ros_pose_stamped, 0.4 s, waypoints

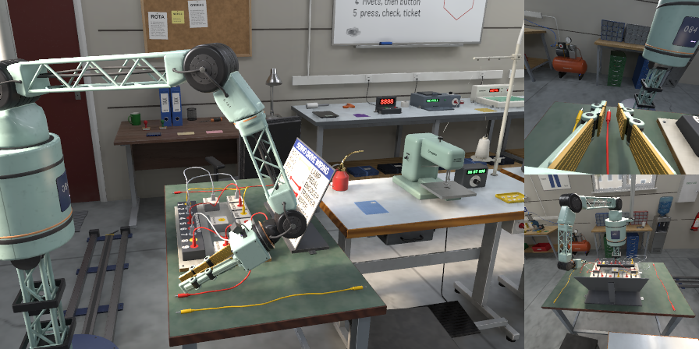R 514 -363 849, -87 5 -50, 6 100 0, 27. Base. Camera 489 -1459 1556, 20 92 -34, 98 -21 0
pose: {position: {x: 0.5140, y: -0.3635, z: 0.8495}, orientation: {x: -0.024, y: -0.865, z: -0.015, w: 0.501}}
gripper: {position: 0.0271}
base: {forward: 0.0000, left: 0.0000, turn_left: 0.000}

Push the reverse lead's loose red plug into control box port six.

pose: {position: {x: 0.5110, y: -0.3674, z: 0.8264}, orientation: {x: -0.020, y: -0.865, z: -0.012, w: 0.500}}
gripper: {position: 0.0181}
